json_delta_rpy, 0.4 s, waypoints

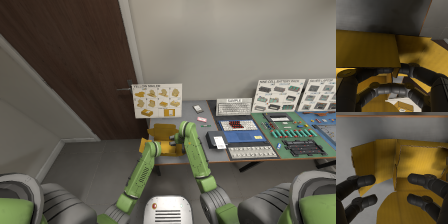R 459 -78 98, 22 9 -97, -5 100 8, 47, tips 18 -32 131, 18 32 131, -18 32 131, -18 -32 131. L 467 106 30, 48 12 -87, -6 99 10, 0, tips 18 8 130, 18 -5 129, -18 -5 129, -18 5 129. Base. Camera 109 -1 811, 66 -1 -75, -1 -100 0

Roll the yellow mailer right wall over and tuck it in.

{"right": {"position": {"x": -6.7, "y": -12.5, "z": 3.9}, "rotation": {"roll": 2.9, "pitch": 12.5, "yaw": -0.8}, "thumb": {"thumb_x": 0.0, "thumb_y": -0.2, "thumb_z": 0.3}, "index": {"index_x": 0.0, "index_y": 0.1, "index_z": -0.1}, "middle": {"middle_x": 0.0, "middle_y": 0.1, "middle_z": -0.1}, "ring": {"ring_x": 0.0, "ring_y": -0.1, "ring_z": -0.1}}, "left": {"position": {"x": -1.2, "y": 0.3, "z": -4.7}, "rotation": {"roll": 0.3, "pitch": 0.2, "yaw": 0.1}, "thumb": {"thumb_x": 0.0, "thumb_y": -20.0, "thumb_z": -17.0}, "index": {"index_x": -1.0, "index_y": 25.0, "index_z": -18.0}, "middle": {"middle_x": 0.0, "middle_y": 26.4, "middle_z": -23.2}, "ring": {"ring_x": 0.0, "ring_y": -26.9, "ring_z": -23.0}}, "base": {"forward": -0.1, "left": 0.1, "turn_left": 0.0}}
